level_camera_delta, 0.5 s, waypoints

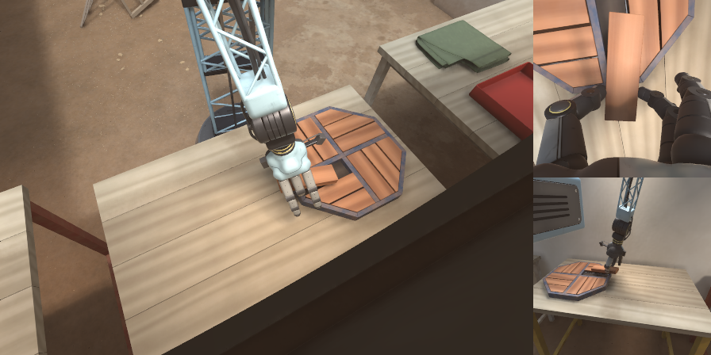R 89 693 381, 27 96 4, 27 -3 -96, 49, tips 0 -38 175, 30 95 177, 0 35 177, -30 95 176. Base. Camera 1586, 1 88 48, 100 -1 0

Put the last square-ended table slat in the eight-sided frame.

R558511523500476501485t500526492i500500500m500461485r500500500 B500500500
